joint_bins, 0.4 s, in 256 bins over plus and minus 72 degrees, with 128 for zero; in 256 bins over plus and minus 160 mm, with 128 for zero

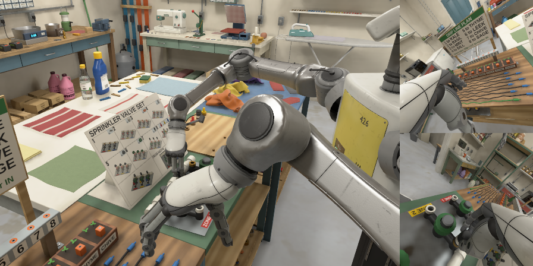R joints 69 70 -89 88 -48 46 108, 594 -240 924, -1 0 -100, 15 99 0, 18, tips 16 34 134, 27 66 135, 7 68 135, -12 46 60. L joints 56 86 -32 133 75 -84 61, 560 333 1179, 0 0 -100, -100 0 0, 104, tips 9 10 133, 25 -112 135, 7 -113 135, -11 -113 131. Torso joints 734. Base. Camera 560 716 1567, -4 -89 -46, -100 4 1

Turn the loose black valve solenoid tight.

129 131 125 133 124 118 141 6 129 128 127 128 128 128 128 128 128 128 128 128 128 128 128 128 128 128 128 255 128 128 128 128 128 128 128 128 128 128 128 128 128 128 128 128
